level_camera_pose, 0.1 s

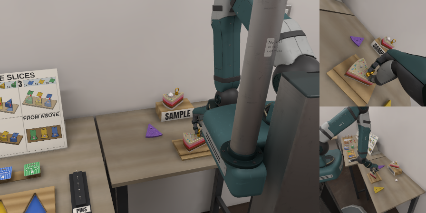R 163 714 1011, 0 100 0, -42 0 91, 0, tips 8 37 124, 19 58 125, 7 44 73. Base. Camera 785, 1 51 86, 100 -2 0
R541679503500600500458500591000t500500500i500500500m500500500 B500500500

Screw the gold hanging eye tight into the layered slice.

Rt510506498i497496498m500500499
